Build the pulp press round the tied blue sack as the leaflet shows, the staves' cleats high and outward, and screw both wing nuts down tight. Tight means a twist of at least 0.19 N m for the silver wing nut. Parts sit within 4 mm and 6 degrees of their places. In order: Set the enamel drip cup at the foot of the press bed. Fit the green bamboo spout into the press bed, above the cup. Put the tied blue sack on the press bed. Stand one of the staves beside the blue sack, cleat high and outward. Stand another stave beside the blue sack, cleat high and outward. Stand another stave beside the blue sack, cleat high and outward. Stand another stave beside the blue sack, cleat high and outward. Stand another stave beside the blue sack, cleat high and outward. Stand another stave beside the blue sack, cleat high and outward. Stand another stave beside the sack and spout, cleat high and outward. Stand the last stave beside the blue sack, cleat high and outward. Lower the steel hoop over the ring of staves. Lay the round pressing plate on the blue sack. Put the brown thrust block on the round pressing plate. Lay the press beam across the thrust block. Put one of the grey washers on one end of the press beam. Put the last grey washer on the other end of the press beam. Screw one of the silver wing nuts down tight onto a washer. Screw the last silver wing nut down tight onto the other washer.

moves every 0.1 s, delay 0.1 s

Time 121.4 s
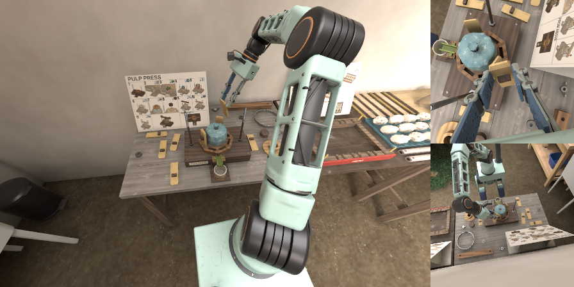C551 R517605398454586479445491583035e550527327

R510516475487503512500
R501520481492501507500
R495520489496500503500
R495518494
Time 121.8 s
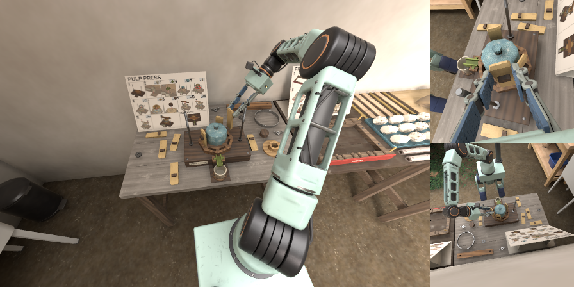C551 R523612388438570466451498587035e560534329

R497512498
R498508499
hold
hold
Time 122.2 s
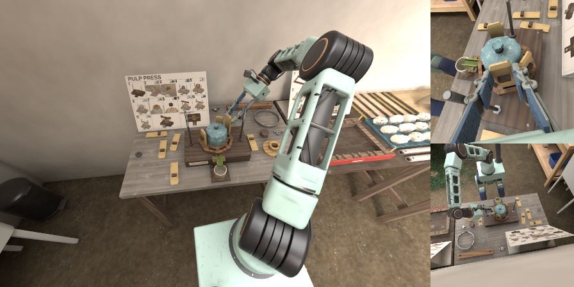C551 R521618386437569465451499587035e561535330

hold
R500500500500499500500
R500501501
R499503501
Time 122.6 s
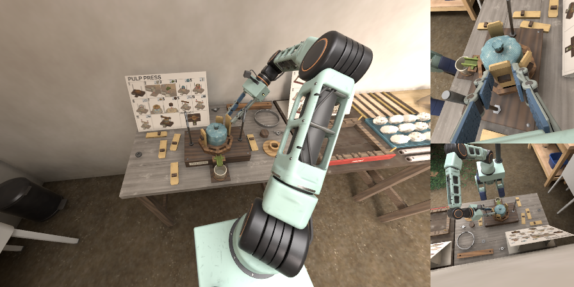C551 R521618386437569465450499587035e561535330

R499504501500499499500
R500505500
R500506500
R500509500
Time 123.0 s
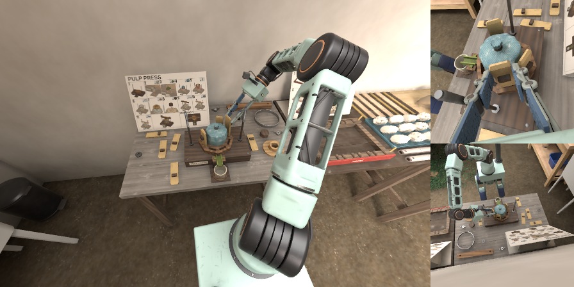C551 R521620387438570464449500586035e560536331

R500511500
R500512500
R500511500
R500508500
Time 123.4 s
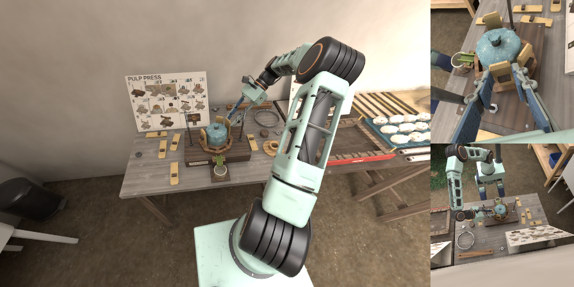C551 R521624387438570464449499586035e561538332

R500505500
hold
hold
R500501500500500500515
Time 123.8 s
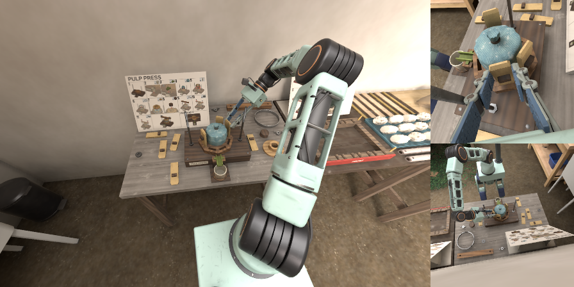C551 R521626387438570464449499586035e561539333

R500501500500500500506
R500501500
hold
R501499501
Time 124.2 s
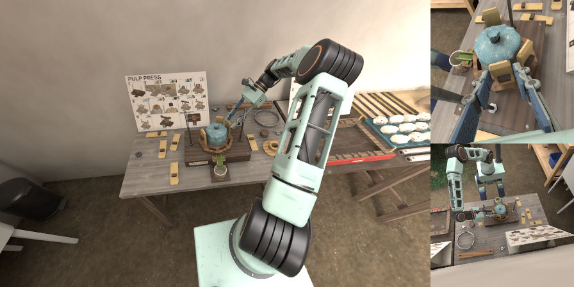C551 R521626387438570464449499586041e561539333

R502497502
R503493504
R505487506
R504482509501500499505
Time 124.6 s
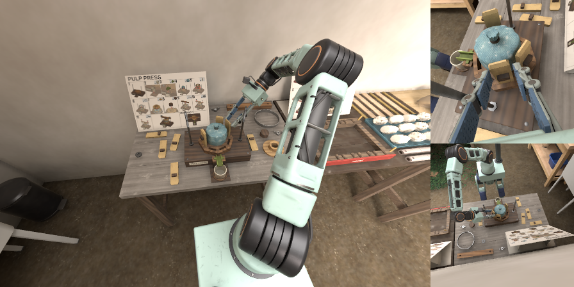C551 R522624388438570464449499586041e561539333

R500477513502499498500
R490474515504498496500
R479475516507497494500
R466478514511495491500
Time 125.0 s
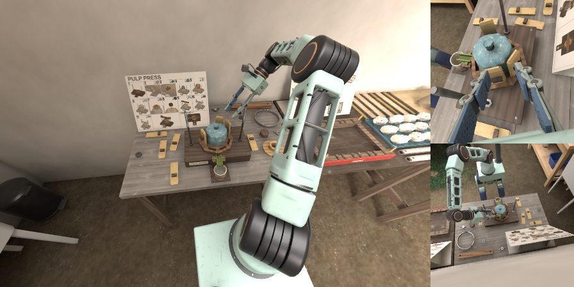C551 R520614394442574466448498585046e558538333

R455482511514494488500
R448487508516493486500e457469484
R443491506518492485500
R443495502519491484500
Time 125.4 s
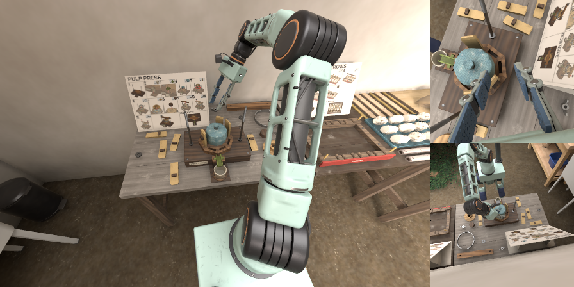C551 R503607398457587477440491579046e543527329

R443499499520490484500
R444502495522490484500
R445506492523489483500
R449510488524489483500
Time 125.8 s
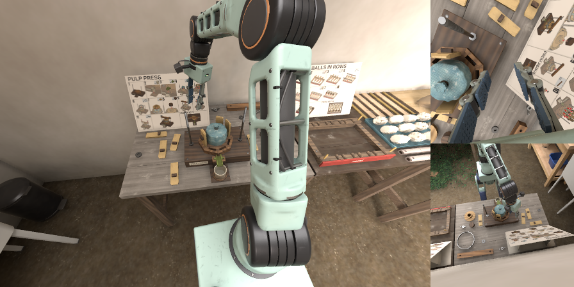C551 R478607398482598500426486566046e525517319

R453515485524488483500
R456518481525487483500
R458522477526487484500
R463525474526486485500
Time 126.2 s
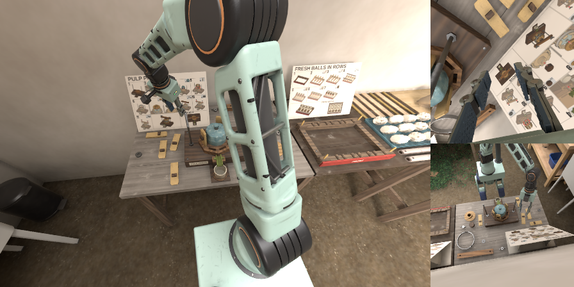C551 R454614390505592539410487543046e508512307

R467528471525485486500
R472531470525485488500
R476536470524484490500
R481539471522484493500
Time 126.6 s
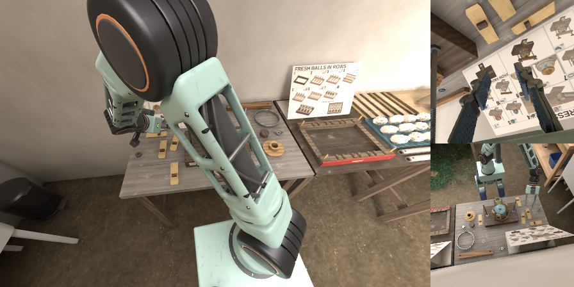C551 R440627377508569572402494517046e488514294

R484543471521484495500
R488542474518485497500
R491538480513488498500
R496530487508492499500
